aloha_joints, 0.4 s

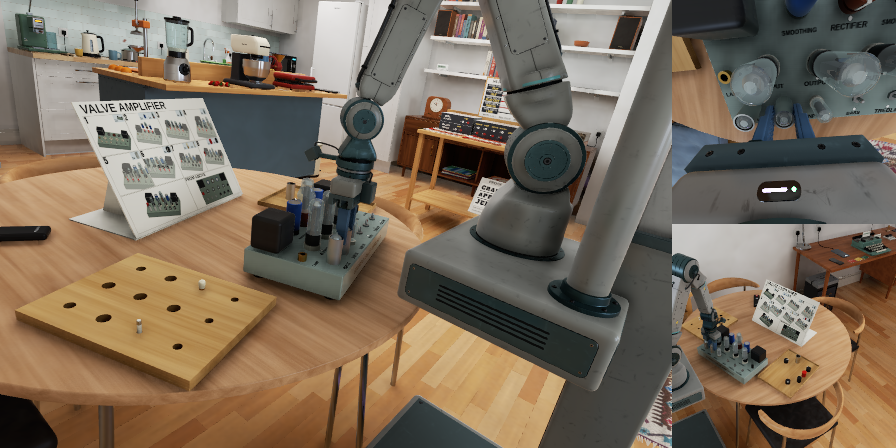R joints -21 22 11 141 -14 18 25, 330 163 827, 0 0 -100, 33 -94 0, 26. Torso joints 484. Base. Camera -99 772 1128, 56 -75 -35, -77 -63 13
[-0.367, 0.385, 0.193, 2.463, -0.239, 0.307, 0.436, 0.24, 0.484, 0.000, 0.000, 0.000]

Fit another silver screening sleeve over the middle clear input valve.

[-0.367, 0.385, 0.192, 2.463, -0.239, 0.307, 0.436, 0.34, 0.484, 0.000, 0.000, 0.000]
